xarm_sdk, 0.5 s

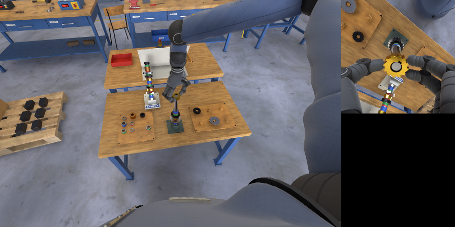R 708 -157 314, -3 2 -100, -51 86 3, 41, tips 0 -38 163, 15 26 159, -15 26 159. Base. Head -11 52. Camera 132 -20 931, 60 -11 -80, -18 -98 0
arm.set_servo_cartesian([707.6, -157.1, 313.8, 178.2, -0.7, -149.3])
arm.set_gripper_position(229)
arm.move_thumb(0.0, -38.0, 162.6)
arm.move_index(15.2, 25.6, 158.9)
arm.move_middle(-15.2, 25.5, 159.0)
base.move(0.0, 0.0, 0.0)
head.move(-10.6, 52.3)

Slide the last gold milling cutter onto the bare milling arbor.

arm.set_servo_cartesian([708.1, -155.4, 281.5, 175.1, 11.2, -149.7])
arm.set_gripper_position(145)
arm.move_thumb(0.0, -30.0, 159.9)
arm.move_index(15.2, 18.9, 155.4)
arm.move_middle(-15.2, 19.1, 156.5)
base.move(-0.1, -0.1, 0.0)
